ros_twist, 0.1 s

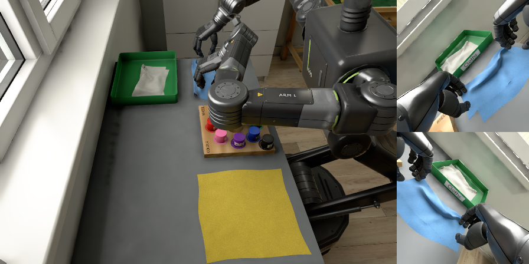R 427 -346 57, 0 0 -100, 97 22 0, 20, tips 15 29 124, 21 65 125, 4 64 125, -12 65 122, -28 67 109. L 424 -153 57, 0 0 -100, -98 19 0, 20, tips 15 -29 124, 21 -65 125, 4 -64 125, -12 -64 122, -28 -67 109. Base. Camera 476 671 687, -1 -67 -74, -100 1 0

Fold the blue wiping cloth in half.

right_twist: {linear: {x: 0.000, y: 0.000, z: 0.000}, angular: {x: 0.00, y: 0.00, z: 0.00}}
right_gripper: {position: 0.021}
right_thumb: {thumb_x: 0.000, thumb_y: 0.000, thumb_z: 0.000}
right_index: {index_x: 0.000, index_y: 0.000, index_z: 0.000}
right_middle: {middle_x: 0.000, middle_y: 0.000, middle_z: 0.000}
right_ring: {ring_x: 0.000, ring_y: 0.000, ring_z: 0.000}
right_little: {little_x: 0.000, little_y: 0.000, little_z: 0.000}
left_twist: {linear: {x: 0.000, y: 0.000, z: 0.000}, angular: {x: 0.00, y: 0.00, z: 0.00}}
left_gripper: {position: 0.021}
left_thumb: {thumb_x: 0.000, thumb_y: 0.000, thumb_z: 0.000}
left_index: {index_x: 0.000, index_y: 0.000, index_z: 0.000}
left_middle: {middle_x: 0.000, middle_y: 0.000, middle_z: 0.000}
left_ring: {ring_x: 0.000, ring_y: 0.000, ring_z: 0.000}
left_little: {little_x: 0.000, little_y: 0.000, little_z: 0.000}
cmd_vel: {linear: {x: 0.000, y: 0.000}, angular: {z: 0.00}}
